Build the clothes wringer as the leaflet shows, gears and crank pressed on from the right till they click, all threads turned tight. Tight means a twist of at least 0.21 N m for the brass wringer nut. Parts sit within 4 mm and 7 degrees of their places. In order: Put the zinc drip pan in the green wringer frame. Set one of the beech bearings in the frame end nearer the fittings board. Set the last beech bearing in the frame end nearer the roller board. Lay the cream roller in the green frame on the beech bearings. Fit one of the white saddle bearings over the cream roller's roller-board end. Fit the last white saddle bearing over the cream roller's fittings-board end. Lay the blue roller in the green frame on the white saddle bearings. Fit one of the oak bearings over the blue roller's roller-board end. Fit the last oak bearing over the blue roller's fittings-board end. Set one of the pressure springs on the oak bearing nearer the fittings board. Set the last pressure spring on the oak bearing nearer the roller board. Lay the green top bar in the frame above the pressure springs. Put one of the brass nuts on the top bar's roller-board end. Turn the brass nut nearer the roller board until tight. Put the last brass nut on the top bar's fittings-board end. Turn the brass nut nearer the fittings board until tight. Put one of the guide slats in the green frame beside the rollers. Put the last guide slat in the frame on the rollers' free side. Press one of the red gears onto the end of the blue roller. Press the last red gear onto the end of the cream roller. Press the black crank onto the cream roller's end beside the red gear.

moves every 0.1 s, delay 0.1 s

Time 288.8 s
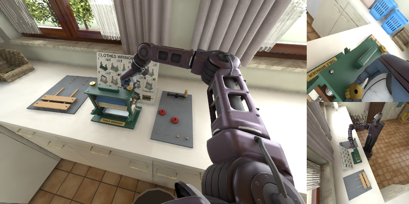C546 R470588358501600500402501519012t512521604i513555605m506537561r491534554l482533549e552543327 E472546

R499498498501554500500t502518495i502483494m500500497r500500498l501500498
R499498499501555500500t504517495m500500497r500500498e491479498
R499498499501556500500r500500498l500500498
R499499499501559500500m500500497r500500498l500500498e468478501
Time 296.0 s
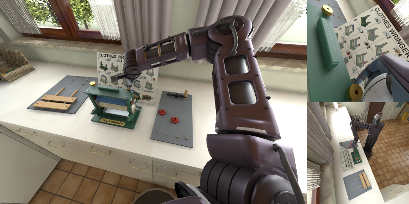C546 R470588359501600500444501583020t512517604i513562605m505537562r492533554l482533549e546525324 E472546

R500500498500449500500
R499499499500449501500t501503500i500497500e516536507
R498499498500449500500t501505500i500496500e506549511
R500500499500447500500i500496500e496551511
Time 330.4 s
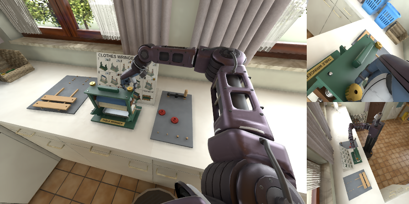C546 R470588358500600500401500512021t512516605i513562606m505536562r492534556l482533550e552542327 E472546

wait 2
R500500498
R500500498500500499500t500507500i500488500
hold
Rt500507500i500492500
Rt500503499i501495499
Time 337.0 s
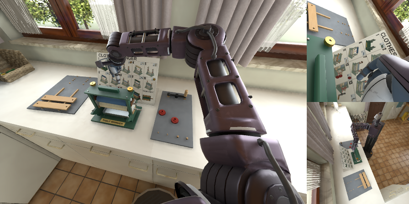C546 R450577367500600501445499583034t513507604i513571605m506536562r491534555l482532550e527528326 E472546

hold
hold
hold
hold
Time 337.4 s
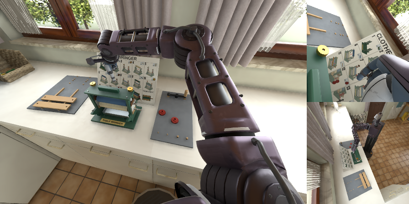C546 R447577369499600501448499585034t513507604i513571605m506536562r491534555l482532550e524528325 E472546

B500501499
B501505498
B502510496
B504515493
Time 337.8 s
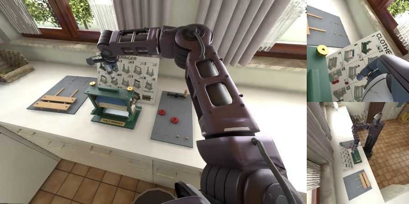C546 R447577369499600501448498585034t513507604i513571605m506536562r491534555l482532550e523528325 E472546

B505521490
B506526488
B507532486
B508536484
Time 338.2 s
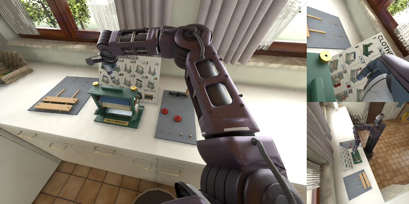C546 R447577369499600501448498585034t513507604i513571605m506536562r491534555l482532550e523528325 E472546

B509541482
B510545480
B512549477
B513553475
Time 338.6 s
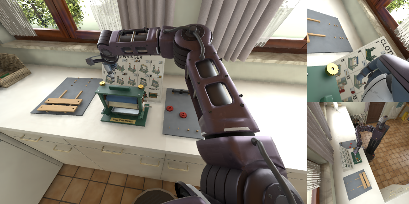C546 R447577369499600501448498585034t513507604i513571605m506536562r491534555l482532550e523528326 E472546

B514557474
B514561473
B515564471
B516567469
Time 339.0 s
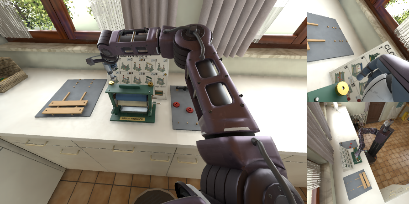C546 R447577369499600501448498585034t513507604i513571605m506536562r491534555l482532550e523528325 E472546

B517570468
B518571468
B518574466
B518574466
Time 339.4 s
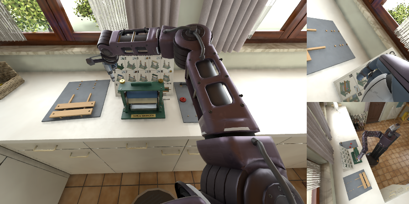C546 R447577369499600501448498585034t513507604i513571605m506536562r491534555l482532550e523528326 E472546

B518575466
B519577465
B519576465
B519575466
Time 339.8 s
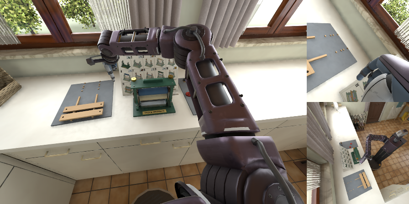C546 R447577369499600501448498585034t513507604i513571605m506536562r491534555l482532550e524528326 E472546

B519576466
B518575465
B518573466
B518571467
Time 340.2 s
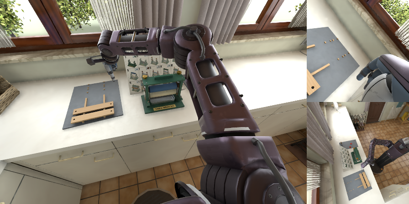C546 R447577369499600501448498585034t513507604i513571605m506536562r491534555l482532550e524528326 E472546

B517570468
B516568469
B515564471
B515562472
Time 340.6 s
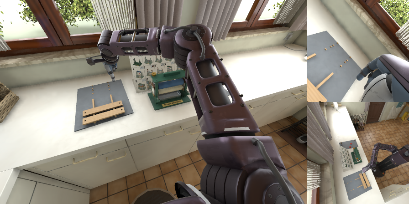C546 R447577369499600501448498585034t513507604i513571605m506536562r491534555l482532550e524528326 E472546

B514558474
B513555475
B512552477
B511546479
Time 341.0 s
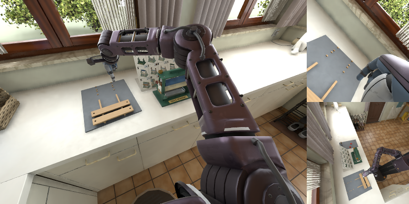C546 R447577369499600501448499585034t513507604i513571605m506536562r491534555l482532550e524528326 E472546

B510542481
B509537483
B507533485
B506527487
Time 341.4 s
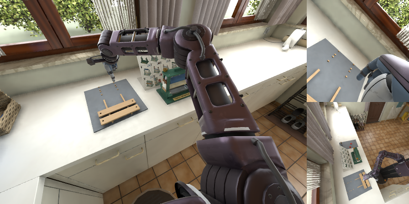C546 R447577369499600501448499585034t513507604i513571605m506536562r491534555l482532550e526528326 E472546

B505523489
B504517492
B502512495
B501506497
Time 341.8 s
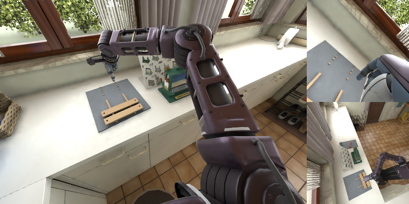C546 R448577369499600501448499585034t513507604i513571605m506536562r491534555l482532550e525528326 E472546

hold
hold
hold
hold
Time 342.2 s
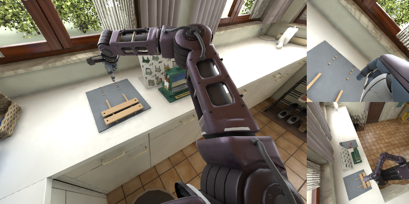C546 R447577369499600501448498585034t513507604i513571605m506536562r491534555l482532550e524528325 E472546

hold
hold
hold
hold
R500512499
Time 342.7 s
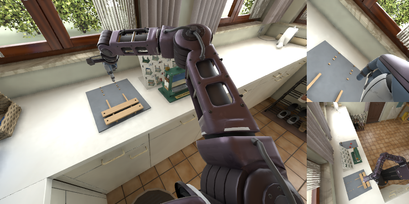C546 R447577369499600501448499585034t513507604i513571605m506536562r491534555l482532550e524528326 E472546

R499525498
R499542498500499500500
R499550499
R500556499500499500500e496526506
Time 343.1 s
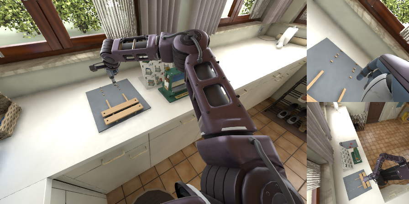C546 R447588369499600501447499585034t513507604i513571605m506536562r491534555l482532550e524535328 E472546

R500556499e495525504
R499553498
R499550498500499500500
R500540499
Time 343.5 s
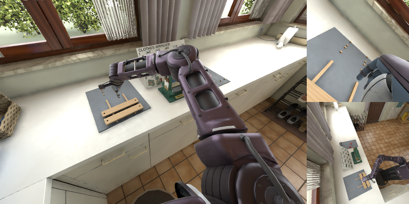C546 R447609369499600501447499585034t513507604i513571605m506536562r491534555l482532550e521545329 E472546

R500528499
R500514499
hold
hold
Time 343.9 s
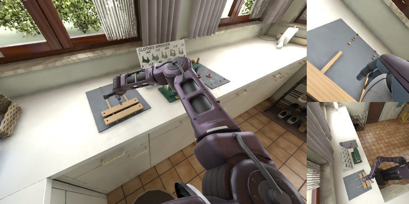C546 R447619369499600501446499584034t513507604i513571605m506536562r491534555l482532550e520550329 E472546

R499499498
hold
R499505498
R499514499501501500500
R499522499e493511500
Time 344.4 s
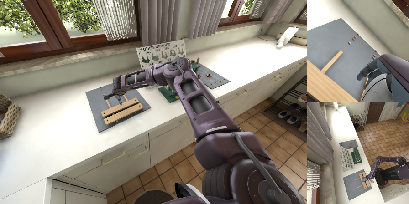C546 R447621369499600501446499584034t513507604i513571605m506536562r491534555l482532550e520552329 E472546

R499526499
R499525499
R500522498
R500514499t500513500i500488500
